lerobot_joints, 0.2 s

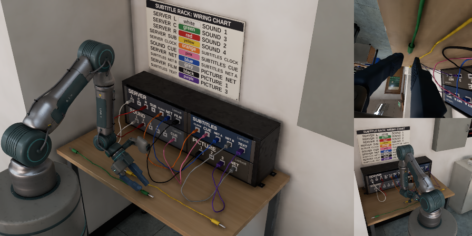R joints 9 55 132 80 -53 20, 365 -250 49, -6 -79 -61, 97 -19 15, 24. Torso joints 232. Base. Camera -738 -980 1170, 76 40 -52, 46 -89 -1
{"j1.pos": 8.8, "j2.pos": 54.8, "j3.pos": 131.9, "j4.pos": 79.9, "j5.pos": -53.1, "j6.pos": 19.9, "grip.pos": 26, "t1.pos": 232.0, "forward.pos": 0.0, "left.pos": 0.0, "turn_left.pos": 0.0}

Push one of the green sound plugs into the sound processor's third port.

{"j1.pos": 6.8, "j2.pos": 61.3, "j3.pos": 128.9, "j4.pos": 80.5, "j5.pos": -58.7, "j6.pos": 23.1, "grip.pos": 26, "t1.pos": 232.1, "forward.pos": 0.0, "left.pos": 0.0, "turn_left.pos": 0.0}
